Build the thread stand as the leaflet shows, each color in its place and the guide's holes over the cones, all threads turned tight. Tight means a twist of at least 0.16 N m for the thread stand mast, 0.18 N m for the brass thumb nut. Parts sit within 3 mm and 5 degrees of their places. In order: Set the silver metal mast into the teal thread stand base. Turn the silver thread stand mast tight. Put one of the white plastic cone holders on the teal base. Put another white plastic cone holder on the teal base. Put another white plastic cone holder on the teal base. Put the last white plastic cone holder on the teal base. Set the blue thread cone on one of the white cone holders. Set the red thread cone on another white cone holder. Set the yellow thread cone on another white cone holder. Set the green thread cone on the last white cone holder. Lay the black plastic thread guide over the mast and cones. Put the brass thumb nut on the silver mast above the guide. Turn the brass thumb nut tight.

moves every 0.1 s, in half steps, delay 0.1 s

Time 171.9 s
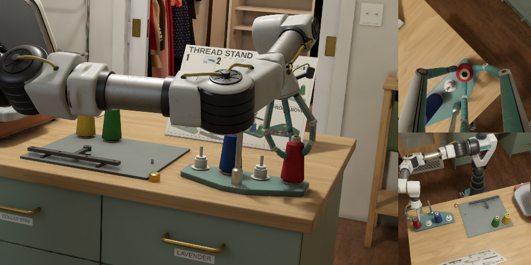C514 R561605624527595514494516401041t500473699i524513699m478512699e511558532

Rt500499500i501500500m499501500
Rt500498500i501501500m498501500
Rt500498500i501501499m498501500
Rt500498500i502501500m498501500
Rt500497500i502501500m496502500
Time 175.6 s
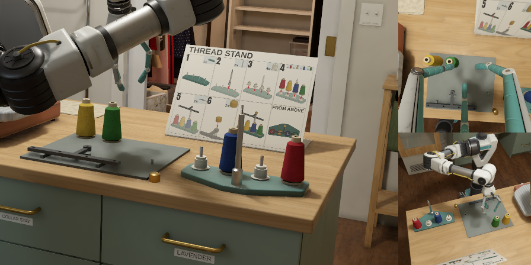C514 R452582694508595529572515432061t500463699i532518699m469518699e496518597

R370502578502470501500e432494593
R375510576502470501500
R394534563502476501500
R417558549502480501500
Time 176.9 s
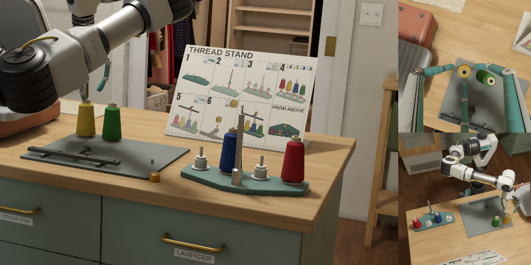C514 R424594711501595531585516450061t500463699i532518699m469518699e481521621

R496528498
R496554498
R498574499t500502500i498499500m502499500
R498574499500502500500t500503500i496498500m504498500
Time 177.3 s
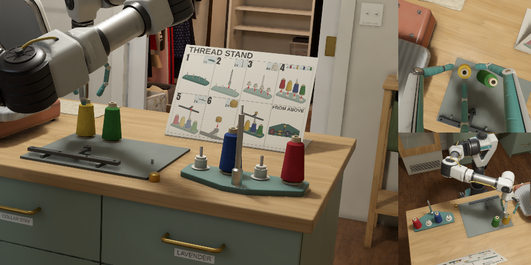C514 R424598711501595531585516450060t500463699i532518699m469518699e481522622

R496562498t500507499i491495498m509495498
R496538498t500501500i499499500m501500500
Rt500500501m498501501
Rt500498501
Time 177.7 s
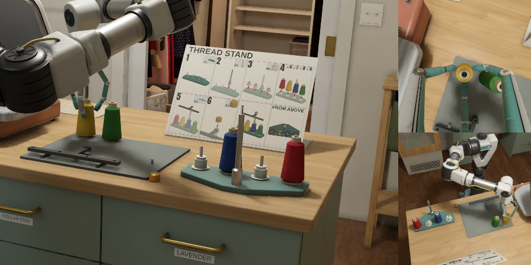C514 R424608711501595531585516449050t500467699i527515699m474516699e482527623

hold
hold
Rt500504500i498499500m503498500
Rt500506500i496498500m505497500
Rt500506500i496498500
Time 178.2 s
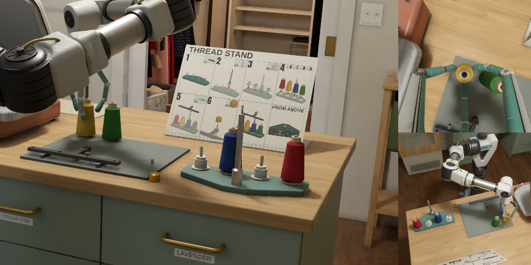C514 R424609711501595531585516449050t500469700i528516699m473515700e482527624

Rt500506500i496498500m505497500
Rt500501500i496498500m500500499
Rt500502499i500499500m502499499
Rt500506498i495497498m507496498
Rt500511497i490494497m513492497
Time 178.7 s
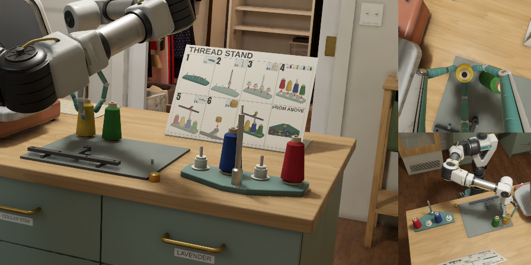C514 R424609711501595531585516449044t500472700i524514700m475515699e482527624

Rt500513497i486491496m516490496
hold
Rm514491496
Ri486492496
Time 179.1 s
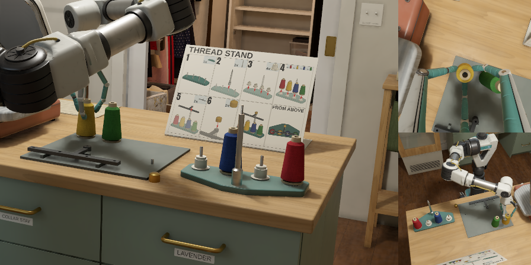C514 R424609711501595531585516449041t500474699i523514699m476514699e482527624

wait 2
R498486499
R498468499e498486495
R498436499e494470490
R496404498
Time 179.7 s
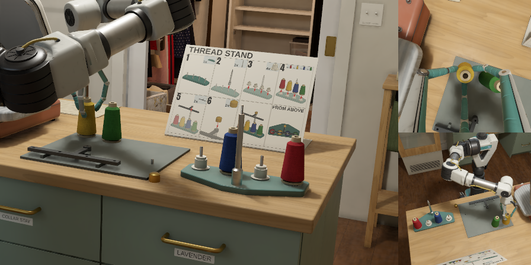C514 R424607711501595531585516449040t500475699i523515699m477513699e482526623

R495376497i486490496m515493496
R495358497
R497350496
R504350493500502500500
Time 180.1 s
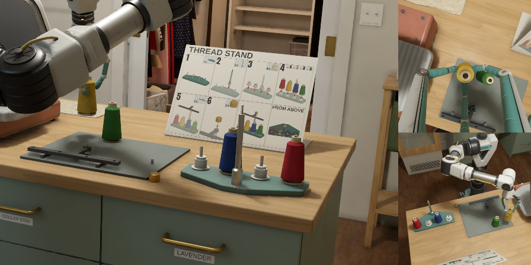C514 R424588711501595531585516449040t500475699i524514699m477513699e480519621

R528368477498510499500
R557392458498518499500e518460449
R588430438498526499500e545474429
R607460423499532502500e564490414
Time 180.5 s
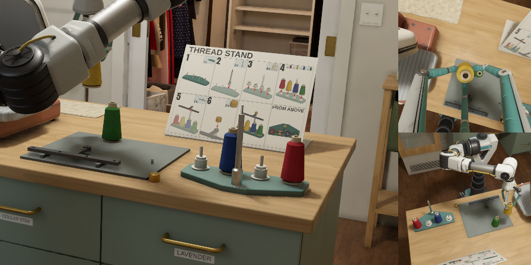C514 R429569708503595530582515445040t500475699i524514699m477513699e479512617

R617484417497534501500e570504411
R620494415497536501500e569512410
R620496415497536501500e564516410
R620496415497538501500e561520408
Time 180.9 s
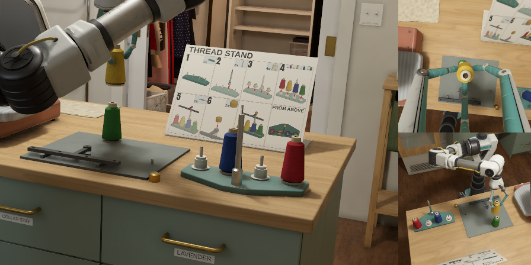C514 R447566695507595529571516431040t500475699i524514699m477514699e489511603

R620496415497538501500e558524409
R620496415496538500500e553528410
R619498416496536500500e549532413
R620498415496536500500e544534413
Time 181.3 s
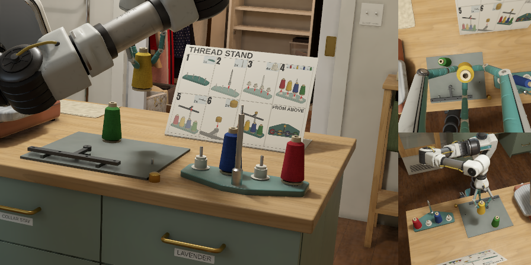C514 R467566682512596526555515418040t500475699i524514699m477514699e498514588

R622496416497536501500e540536413
R622496416497538501500e537538413
R622496416497538501500e533540418
R622496416497538501500t500510497i485491495m514494496e528542422
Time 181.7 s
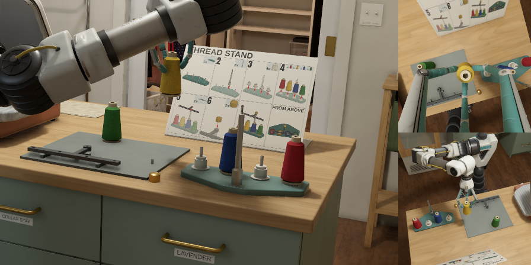C514 R487566669516596522538515409040t500475699i524514699m477514699e505519574

R621498417497538501500e523540426
R619496416497536501500
R622496416496536500500
R620496415496536500500
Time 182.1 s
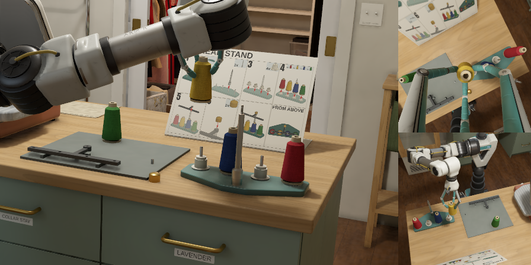C514 R506566656518597518519514403040t500475699i524514699m478514699e509525562

R622496416496538500500
R622498416497538501500
R622500416497538501500
R616510419498536499500
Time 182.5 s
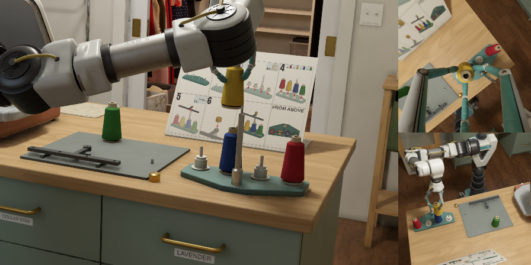C514 R526566642520597512499512401040t500475699i524514699m478514699e511531554

R598542432498530499500e507546456
R573578448496522498500e507550458
R544606469
R520614484498506499500
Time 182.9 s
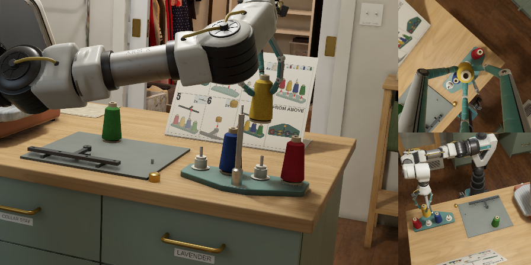C514 R541573632521597508484511402040t500475699i524514699m478514699e512538547

R504596493t501509498i484492495m513492496
R496570498
R494540499
hold
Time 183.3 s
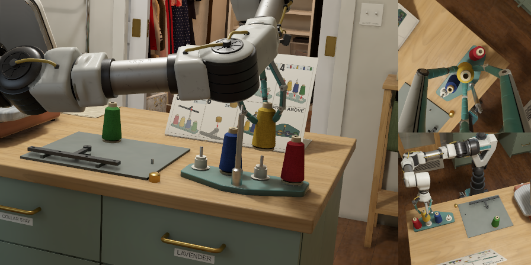C514 R543588631522597507482511402040t500475699i524515699m477514699e513546543

R496504498
hold
hold
R496506500501500498500
R493518501500500496500
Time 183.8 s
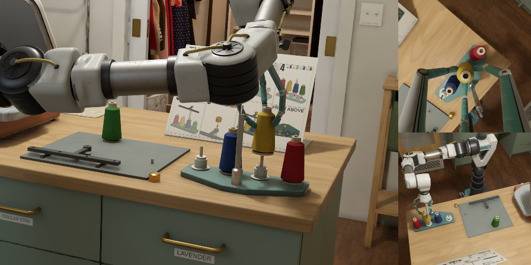C514 R543590631522597507482511402040t500475699i524515699m477514699e513547542

R494534499
R496546500
R496554498
R496556498t501509498i484491495m514494496
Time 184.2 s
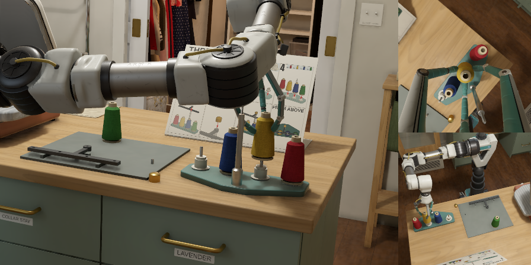C514 R543594631524597507482511402040t500475699i524515699m477514699e513549541

R496550498
R496542498
R496528498
hold
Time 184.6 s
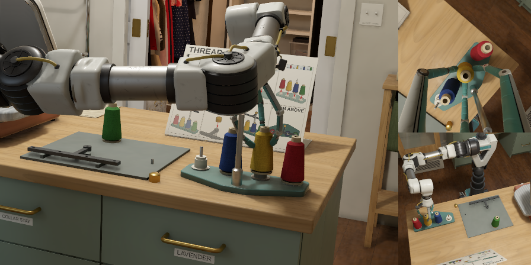C514 R543603631524597507482511402040t500475699i524515699m477514699e513552540

hold
hold
hold
Rt500507499i488493497m510496498
R496494498t500502500i496498499m503499499
